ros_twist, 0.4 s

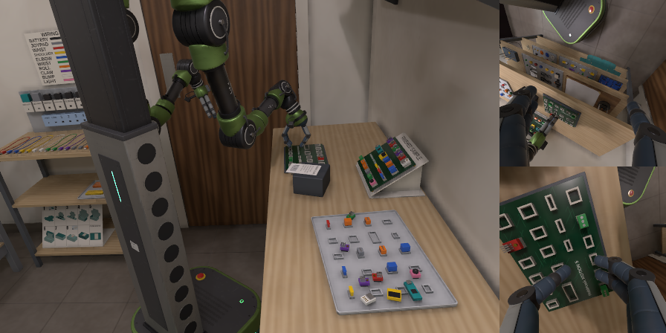R 549 -188 74, -2 8 -100, -38 92 8, 34, tips 0 -26 145, 12 25 146, -12 25 146. L 441 190 187, 0 -48 -88, 68 64 -36, 126, tips 0 75 145, 12 -74 147, -12 -74 147. Base. Camera -617 -991 679, 66 61 -44, 64 -76 -10

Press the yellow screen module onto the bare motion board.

right_twist: {linear: {x: -0.179, y: -0.211, z: 0.114}, angular: {x: -0.01, y: -0.01, z: -0.55}}
right_gripper: {position: 0.034}
right_thumb: {thumb_x: 0.000, thumb_y: 0.000, thumb_z: 0.000}
right_index: {index_x: 0.000, index_y: 0.000, index_z: 0.000}
right_middle: {middle_x: 0.000, middle_y: 0.000, middle_z: 0.000}
left_twist: {linear: {x: 0.000, y: 0.000, z: 0.000}, angular: {x: 0.00, y: 0.00, z: 0.00}}
left_gripper: {position: 0.126}
left_thumb: {thumb_x: 0.000, thumb_y: 0.000, thumb_z: 0.000}
left_index: {index_x: 0.000, index_y: 0.000, index_z: 0.000}
left_middle: {middle_x: 0.000, middle_y: 0.000, middle_z: 0.000}
cmd_vel: {linear: {x: 0.000, y: 0.000}, angular: {z: 0.000}}
